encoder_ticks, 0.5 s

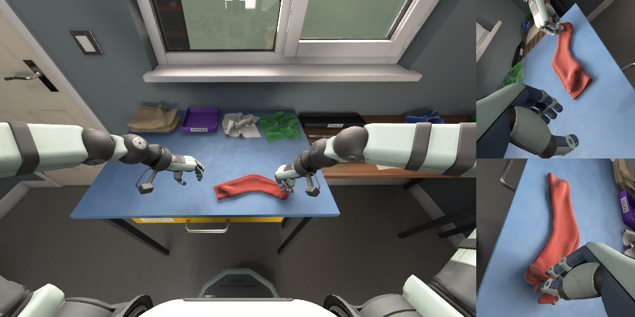R joints 142 40 39 125 37 -17 -66, 407 -162 855, -15 -22 -97, 52 81 -26, 0, tips 12 32 106, 18 44 106, 4 43 105, -10 38 102. L joints 157 34 12 125 1 -21 -72, 422 154 889, 1 0 -100, -43 90 -1, 36, tips 13 -15 104, 18 -64 105, 3 -63 105, -11 -64 102. Torso joints 598. Base. Head 0 49. Camera 132 0 1328, 66 0 -75, 0 -100 0
3667,2506,2496,3467,2472,1858,1302,0,12,32,106,18,44,106,4,43,105,-10,38,102,3834,2439,2189,3473,2064,1813,1233,36,13,-15,104,18,-64,105,3,-63,105,-11,-64,102,598,0,0,2048,2048,2602

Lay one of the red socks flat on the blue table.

3638,2285,2524,3323,2557,1691,1336,0,15,58,95,16,30,100,4,37,102,-10,38,102,3834,2440,2189,3473,2064,1813,1233,35,13,-15,104,18,-64,105,3,-64,105,-11,-64,102,598,0,0,2048,2049,2602
